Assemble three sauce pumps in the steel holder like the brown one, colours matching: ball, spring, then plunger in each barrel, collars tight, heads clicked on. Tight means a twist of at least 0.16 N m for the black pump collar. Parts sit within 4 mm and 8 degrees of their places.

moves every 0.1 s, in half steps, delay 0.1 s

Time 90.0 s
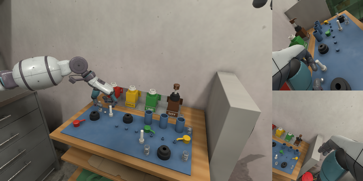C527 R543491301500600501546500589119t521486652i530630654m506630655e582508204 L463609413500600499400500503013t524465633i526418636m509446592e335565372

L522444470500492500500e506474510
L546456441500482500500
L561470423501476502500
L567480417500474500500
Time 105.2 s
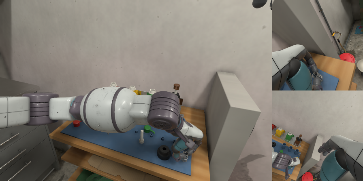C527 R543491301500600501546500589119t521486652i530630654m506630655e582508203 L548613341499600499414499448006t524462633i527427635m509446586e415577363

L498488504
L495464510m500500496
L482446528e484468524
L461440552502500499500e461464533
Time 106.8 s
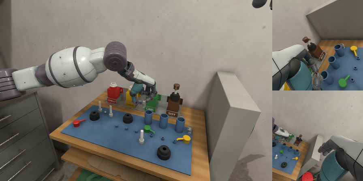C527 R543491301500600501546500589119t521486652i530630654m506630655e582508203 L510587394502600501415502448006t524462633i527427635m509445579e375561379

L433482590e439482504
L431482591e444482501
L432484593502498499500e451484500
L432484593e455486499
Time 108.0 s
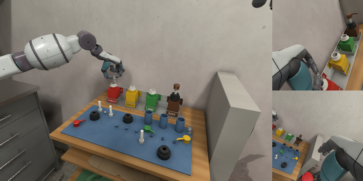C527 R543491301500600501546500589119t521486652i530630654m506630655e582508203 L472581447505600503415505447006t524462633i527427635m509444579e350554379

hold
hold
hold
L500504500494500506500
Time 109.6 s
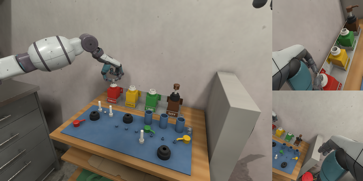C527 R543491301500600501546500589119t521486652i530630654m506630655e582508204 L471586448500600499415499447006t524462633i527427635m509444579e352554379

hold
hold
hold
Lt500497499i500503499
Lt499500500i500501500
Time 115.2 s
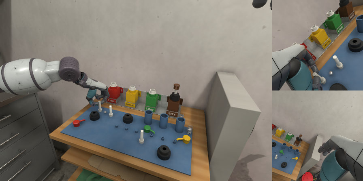C527 R543491301500600501546500589119t521486652i530630654m506630655e582508203 L455608418500600500431500427000t524458633i527429635m509446592e325565368

Lt501495498i501505498m500500496
Lm500500496
Lm500500496
Li501505498m500500496
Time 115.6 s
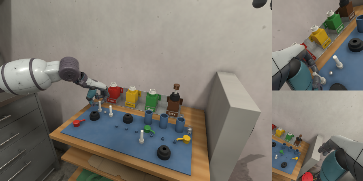C527 R543491301500600501546500589119t521486652i530630654m506630655e582508203 L455608418500600500431500427000t524457632i527430635m509446586e325565368

L500496500m500500496
L501476502
L503452505m500500497e505476511
L510430517
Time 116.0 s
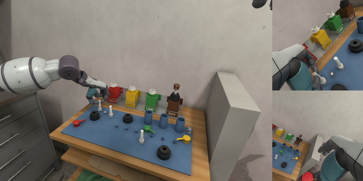C527 R543491301500600501546500589119t521486652i530630654m506630655e582508203 L455605419500600500431500427000t524457632i528430635m509447582e325564368

L517418532m500499498
L527414549502500499500
L533420562
L535430570503500498500m500498499
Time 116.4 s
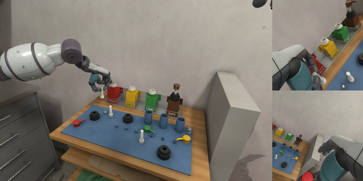C527 R543491301500600501546500589119t521486652i530630654m506630655e582508204 L459588427501600501431501427000t524457632i528430635m509446580e331558372

L539436575e558470526
L540450577503500498500e558472523
L537464571505500497500e555480518
L528492553e541494510
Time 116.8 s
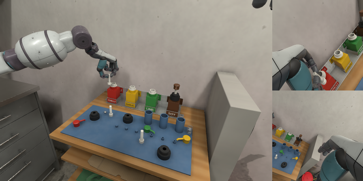C527 R543491301500600501546500589119t521486652i530630654m506630655e582509204 L467576442502600502431502427000t524457632i528430635m509444579e344552378

L518512533503498498500
L507518515
hold
hold
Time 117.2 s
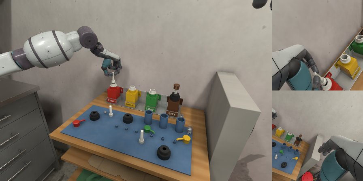C527 R543491301500600501546500589119t521486652i530630654m506630655e582508204 L470577449503600503432504427000t524457632i528430635m509444579e350552379

hold
L500502500502500499500
L500506500502500496500
L499512498
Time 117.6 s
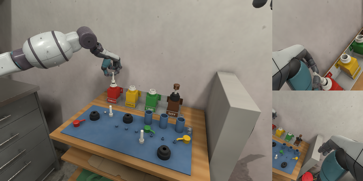C527 R543491301500600501546500589119t521486652i530630654m506630655e582508204 L470577448503600504432505427000t524457632i528430635m509444579e350552379

L497516499
L500518500
L501518502
L502520499
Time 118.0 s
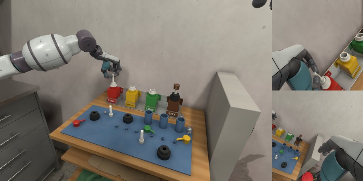C527 R543491301500600501546500589119t521486652i530630654m506630655e582508204 L470581448505600504432506427000t524457632i528430635m509444579e348554378

L500518500
L500512500
hold
L500500500
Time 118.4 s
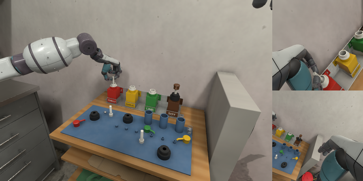C527 R543491301500600501546500589119t521486652i530630654m506630655e582508204 L470584448505600504432506427000t524457632i528430635m509444579e348555378

hold
Lt500496499i500504498
Lt500499500i500501500
Lt500501500i500499500
hold
Lt500501500
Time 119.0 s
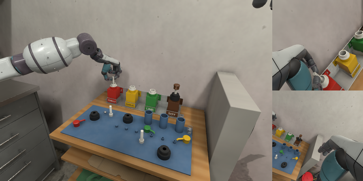C527 R543491301500600501546500589119t521486652i530630654m506630655e582508204 L470584448505600504432506427001t524458633i527429636m509444579e348555378

Lt500501500i500499500
Lt500503500i500497500
Lt500506500i499492500m500501504
Lt500505500m500502508
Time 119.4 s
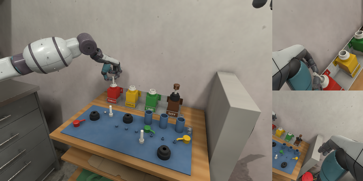C527 R543491301500600501546500589119t521486652i530630654m506630655e582508204 L470584448505600504432506427004t524460633i527428636m509444579e348555378

Lt500502501i499496500m500502509
Lt500499501m500501509
Lt500498500
Lm500499504
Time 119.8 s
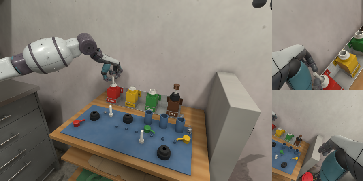C527 R543491301500600501546500589119t521486652i530630654m506630655e582508204 L470584448505600504432506427010t524464634i526421636m509446589e348555378

hold
hold
L499476498t500502500i499498500
L500456493
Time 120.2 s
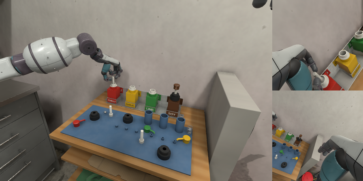C527 R543491301500600501546500589119t521486652i530630654m506630655e582508204 L470584448504600504432506427009t524462633i526421636m509445592e348555378

L502458461498504501500i500498500
L503486423498508504500e480492498
L503510405498508504500e470502493
L502526400496508505500
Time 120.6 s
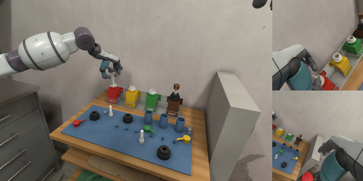C527 R543491301500600501546500589119t521486652i530630654m506630655e582508204 L471577438503600504429505429012t524464633i526419636m509445592e346553378

L502542403496508505500
L503552409495508503500
L503560416495508503500
L504566425495508503500
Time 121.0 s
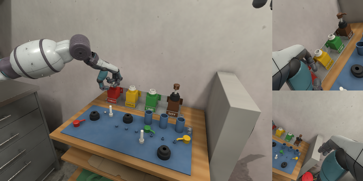C527 R543491301500600501546500589119t521486652i530630654m506630655e582508203 L471586418501600502426502433012t524464633i526419636m509445592e341557376

L502566445e488524488
L501560467498502501500
L501538486498502501500
hold
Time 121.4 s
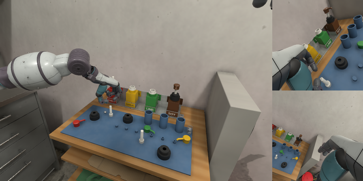C527 R543491301500600501546500589119t521486652i530630654m506630655e582508203 L471599408500600501424500435012t524464633i526419636m509445592e338563373

hold
hold
L500520500
L498540501
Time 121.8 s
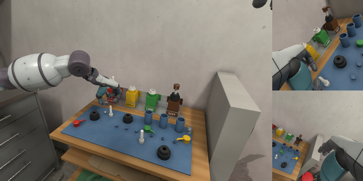C527 R543491301500600501546500589119t521486652i530630654m506630655e582508203 L471600408500600500423500436012t524464633i526419636m509445592e338563373

L498546501
L501532502
L500520500
hold
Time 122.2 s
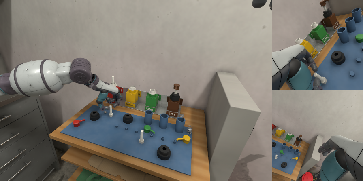C527 R543491301500600501546500589119t521486652i530630654m506630655e582508203 L471608408500600500423499436012t524464633i526419636m509445592e337567372

hold
hold
Lt500498500i500502500
Lt500495500i500505500
hold
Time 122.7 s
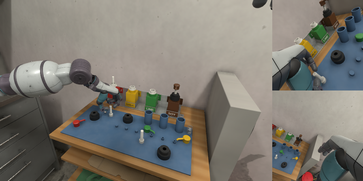C527 R543491301500600501546500589119t521486652i530630654m506630655e582508203 L471608408500600500423500436011t524464633i526419636m509445592e337567371

Li500505500
Li501505500
Lt500498500i501505500
Lt500498500i501505500
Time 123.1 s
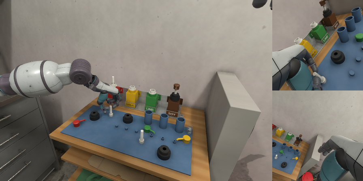C527 R543491301500600501546500589119t521486652i530630654m506630655e582508203 L471608408500600500423500436004t524459633i527426636m509445592e337567371

Lt500497500i500505500
Lt500500499i500501499
Lt501498498i501502498m500501498
Lt501496497i501504497m500501496
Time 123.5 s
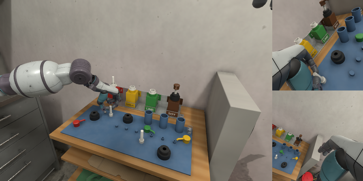C527 R543491301500600501546500589119t521486652i530630654m506630655e582508203 L471608408500600500423500436001t524458634i527429636m509445592e337567371

Lt501495498
Lt501495499i501505498m500500496
Lm500500496
Lm500500496
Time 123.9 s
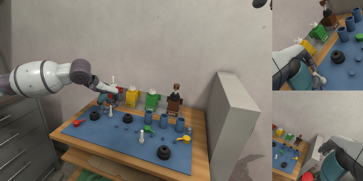C527 R543491301500600501546500589119t521486652i530630654m506630655e582508203 L471608408500600500423500436000t524457632i527430635m509446588e337567371

Li500505498m500500496
Lt500495498m500500496
L502496499
L502480499m500500497
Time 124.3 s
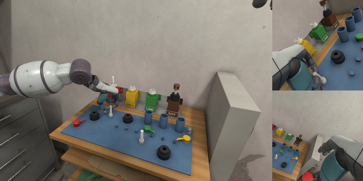C527 R543491301500600501546500589119t521486652i530630654m506630655e582508203 L471608408500600500423500436000t524457633i527430635m509446583e337567371

L504458502
L513436513t501495498m500499498e518470517
L523424526e530464522
L536422539502500499500e545464524
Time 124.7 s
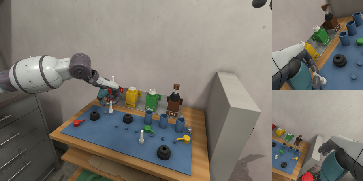C527 R543491301500600501546500589119t521486652i530630654m506630655e582508204 L472600409500600500423500436000t524457633i527430635m509446580e339564373

L545428550
L552438555502502499500
L554442558502502496500
L556450562
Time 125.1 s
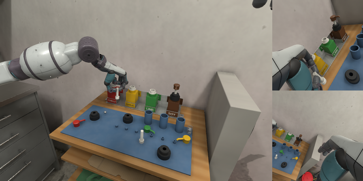C527 R543491301500600501546500589119t521486652i530630654m506630655e582508204 L481585418500600501423501436000t524457633i527430635m509445579e350557378

L557454563503500498500
L556466562505502497500e566474512
L550480556e556478508
L537500541
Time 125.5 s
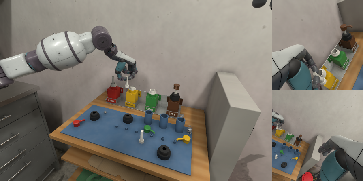C527 R543491301500600501546500589119t521486652i530630654m506630655e582508204 L493576431502600502422503437000t524457633i527430635m509445579e365552381

L522516524
L507516512
hold
hold
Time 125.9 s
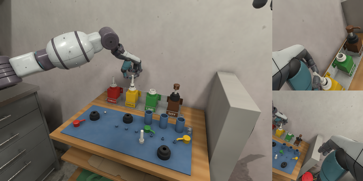C527 R543491301500600501546500589119t521486652i530630654m506630655e582509204 L499577438502600502422503437000t524457633i527430635m509445579e372551381

L499502498501500497500
hold
L500502500
hold
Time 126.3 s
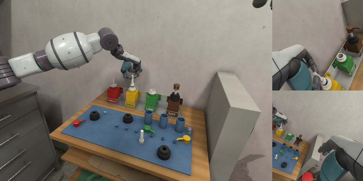C527 R543491301500600501546500589119t521486652i530630654m506630655e582509204 L498577437504600503422505437000t524457633i527430635m509445579e371552381

L500502500499500498500
L501504502498500497500
L501512502
L500518500
